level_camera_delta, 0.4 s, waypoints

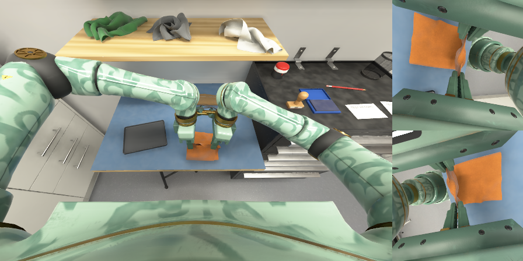R 67 456 219, -17 96 -23, 4 24 97, 5. L -22 456 220, 6 97 -25, -5 -25 -97, 4. Base. Head 0 58. Camera 1382, 0 85 53, 100 0 0

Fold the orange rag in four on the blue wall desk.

R500515526488503501502 L500515529489503501496 B500500500
